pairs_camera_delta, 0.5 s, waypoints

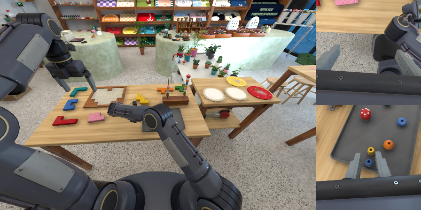R -103 85 761, 64 26 72, 43 65 -62, 27. L -345 -73 471, 0 69 72, 100 -1 1, 110. Camera 669, 0 -69 -73

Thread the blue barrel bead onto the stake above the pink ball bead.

R: position x=+1 y=+22 z=+23 rotation rx=-0.1 ry=-0.1 rz=+0.0 | L: rotation rx=+0.1 ry=+0.0 rz=+0.0
